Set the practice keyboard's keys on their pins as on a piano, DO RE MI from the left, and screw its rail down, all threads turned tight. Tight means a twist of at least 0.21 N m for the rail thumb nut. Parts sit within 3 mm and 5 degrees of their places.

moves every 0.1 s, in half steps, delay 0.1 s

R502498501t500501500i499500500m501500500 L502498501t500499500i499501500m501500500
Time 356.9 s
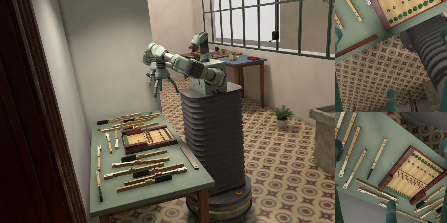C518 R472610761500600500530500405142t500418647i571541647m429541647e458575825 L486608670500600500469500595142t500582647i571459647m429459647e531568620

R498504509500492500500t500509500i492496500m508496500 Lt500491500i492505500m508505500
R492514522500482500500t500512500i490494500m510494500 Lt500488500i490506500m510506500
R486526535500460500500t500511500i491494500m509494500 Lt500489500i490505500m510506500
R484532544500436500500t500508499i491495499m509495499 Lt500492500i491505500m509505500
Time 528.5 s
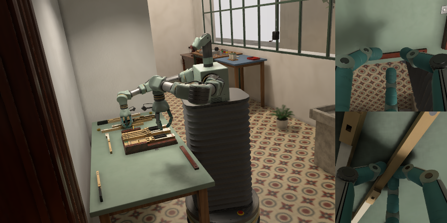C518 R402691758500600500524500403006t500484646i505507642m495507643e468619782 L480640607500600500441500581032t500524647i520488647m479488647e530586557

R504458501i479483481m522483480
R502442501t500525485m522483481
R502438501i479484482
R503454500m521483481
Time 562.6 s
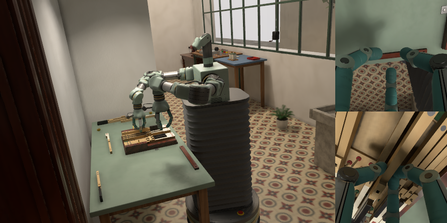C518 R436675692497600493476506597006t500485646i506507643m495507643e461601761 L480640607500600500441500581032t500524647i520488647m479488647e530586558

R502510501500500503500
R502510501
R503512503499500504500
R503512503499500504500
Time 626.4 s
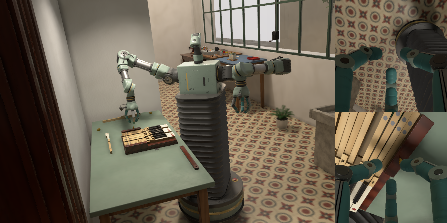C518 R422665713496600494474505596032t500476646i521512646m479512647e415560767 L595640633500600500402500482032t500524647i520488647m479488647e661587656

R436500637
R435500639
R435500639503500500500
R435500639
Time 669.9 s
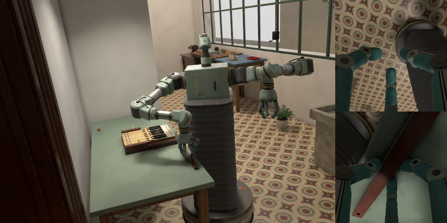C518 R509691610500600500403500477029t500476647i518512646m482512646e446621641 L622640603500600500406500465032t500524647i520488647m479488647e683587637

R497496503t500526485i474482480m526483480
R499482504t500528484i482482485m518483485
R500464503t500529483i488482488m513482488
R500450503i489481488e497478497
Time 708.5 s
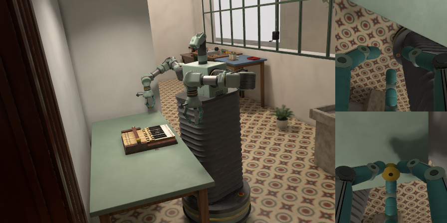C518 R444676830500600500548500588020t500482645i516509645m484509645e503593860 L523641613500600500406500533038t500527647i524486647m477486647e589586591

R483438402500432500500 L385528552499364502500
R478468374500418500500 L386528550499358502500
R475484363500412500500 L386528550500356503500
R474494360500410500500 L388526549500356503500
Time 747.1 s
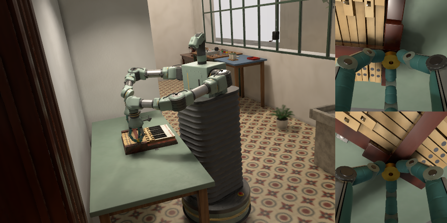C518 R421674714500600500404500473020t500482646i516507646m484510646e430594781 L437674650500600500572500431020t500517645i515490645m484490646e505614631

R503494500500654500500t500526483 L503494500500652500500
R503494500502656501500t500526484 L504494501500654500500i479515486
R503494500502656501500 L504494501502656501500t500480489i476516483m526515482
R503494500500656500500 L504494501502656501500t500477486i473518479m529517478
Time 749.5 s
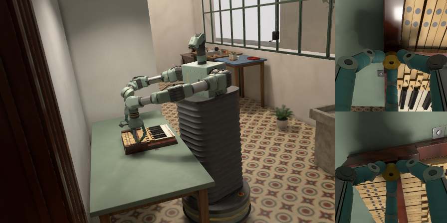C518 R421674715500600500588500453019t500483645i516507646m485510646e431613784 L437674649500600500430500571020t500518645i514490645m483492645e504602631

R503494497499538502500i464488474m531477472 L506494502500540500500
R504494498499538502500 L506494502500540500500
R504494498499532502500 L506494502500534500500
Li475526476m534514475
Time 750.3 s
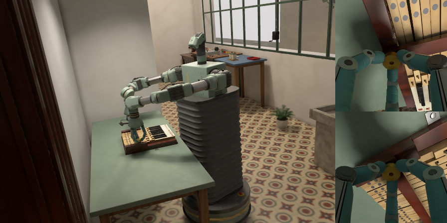C518 R421674714501600500570500428019t500483645i516507646m485510646e431616784 L436674649500600500454500589020t500518645i513489645m483493645e504601631

R503494497500502503500i463490474m530474472 L506494502500504500500
R503494497500512503500 L506492502500514500500
R503494497500524500500 L506492502500524500500t499475484i477528476m535512475
R503494497500534500500 L506492502500522500500
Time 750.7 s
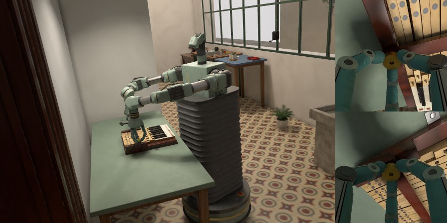C518 R421674714500600500569500427019t500483645i516507646m485510646e431616784 L437674649500600500455500589020t500518645i513489645m483493645e504601631

R503494497500538500500
R504494498499540502500i462491474
R504494498499538502500
R504494498499528502500i462492474m530473471
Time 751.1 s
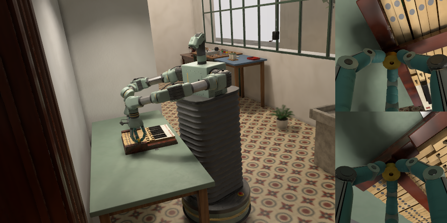C518 R421674714501600500554500416019t500483645i517506646m485510646e432617784 L436674649500600499463501593020t500518645i515491645m483493645e504601631

Rt500525485i462493474m529473473 Lt499476486i473518479m536512475
Lt499476486i472513480m536513474
Lt499476486i471512480m535514474
Ri462493474m529471471
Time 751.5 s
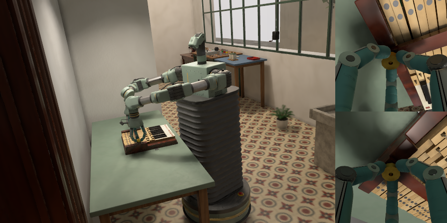C518 R421674714500600500544500410020t500483646i517507646m486511646e432618784 L436674650500600499463501593019t500516644i518500644m484491645e504601631

Lt499477486i470511480m535515474
R503494500t500514493i483491490m517486488 Lt500488494i484506492m520508490
Rt500501500i504495501m499501500 L507494498500502500500t500501500i500501500m501500500
Rt500499500i506497502m498501501 Lt500502500i501500500m499499500
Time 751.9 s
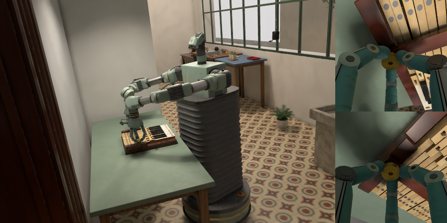C518 R421674714500600500544500410019t500481646i509515645m486510646e432618784 L436674650500600500464500593020t500516644i517499644m483491646e504601631

Rt500498500i506498501m497502500 Lt500502500i502499500m499498500
Rt500498499i505499500m496502500 L507496498t500502499i502499499m498498499
Rt500494500i509501500m492503500 Lt500505500i504495500m495497500
Rt500493500i508501500m493502500 Lt500508501i506492501m495497500
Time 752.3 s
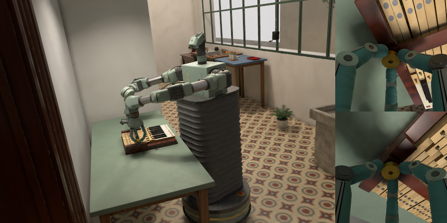C518 R421674714500600500543500410026t500478646i516513646m484513646e432618784 L437674650500600500464500593026t500520645i521498645m481489646e504600631

Rt500495500 Li503490502
Rt500498500m497500500
Lt500501501i500495501
hold
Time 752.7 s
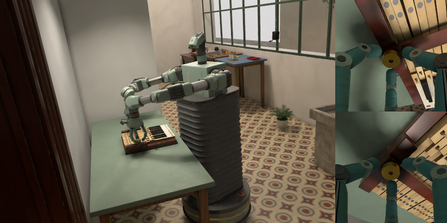C518 R421674714500600500543500410039t500472646i524514646m477514646e432618784 L437674649500600500464500593038t500528646i524489646m477487646e504600631

hold
Li500499500
hold
L504498501
hold
R503496500
L503498500
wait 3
R503478500 L506478500
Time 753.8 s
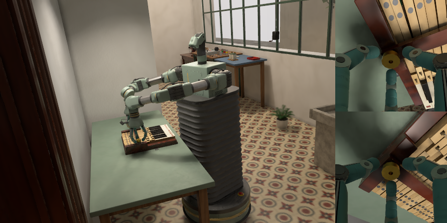C518 R421674714500600500543500410039t500472646i524514646m476514646e432618784 L437674650500600500464501593039t500528647i524486646m476487646e504601631

R504456501 L506456500
R505424504 L508424496
R508406512t500495500i504503500m495502500 L513406490t500505500i504498500m496497500
R516400534t500490500i509505500m491505500 L531400476t500510500i509495500m491494500
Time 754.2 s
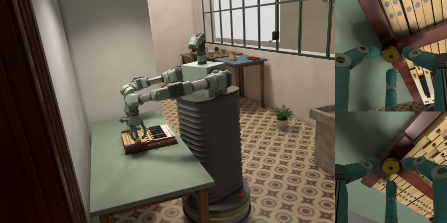C518 R421669714500600500543500410039t500472646i524514646m476514646e431615784 L437669649500600500464500593039t500528647i524486646m476487646e504597631

R526406556 L548406459
R530420576 L564422447
R534434581 L569434440
R528452569 L560452448
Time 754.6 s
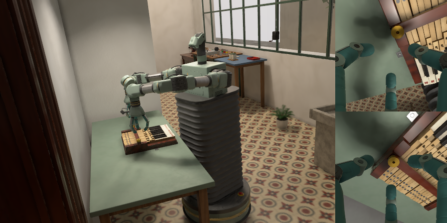C518 R423654722500600499543500410058t500463646i532518646m468518646e432606791 L443654644500600499464500593058t500537647i532482646m468481646e511586624

R521468552 L545466462
R512480529 L525482479
R507490514 L513492490
hold
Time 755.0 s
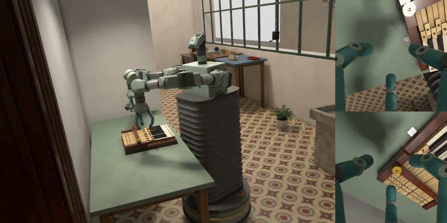C518 R427647732500600499543500410060t500462646i533519646m467519646e434602800 L451647637500600500464500593060t500538647i533481646m467481646e518582617

hold
hold
hold
hold
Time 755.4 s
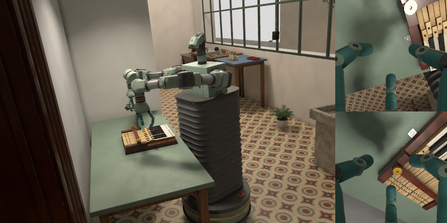C518 R427647732500600500543500410060t500462646i533519646m467519646e434602801 L451647637500600500464500593060t500538647i533481646m467481646e519582617

hold
hold
hold
hold
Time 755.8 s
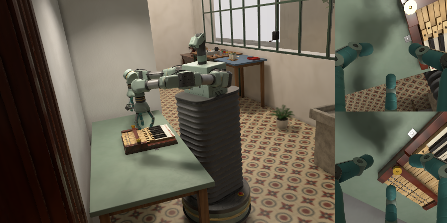C518 R427647732500600500543500410060t500462646i533519646m467519646e434602801 L451647637500600500464500593060t500538647i533481646m467481646e519582617

hold
hold
hold
hold
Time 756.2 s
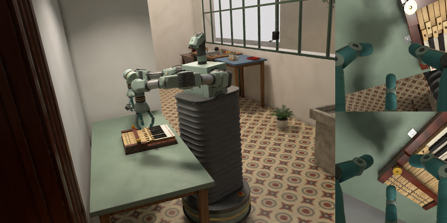C518 R427647732500600500543500410060t500462646i533519646m467519646e434602801 L451647637500600500464501593060t500538647i533481646m467481646e519582617

done
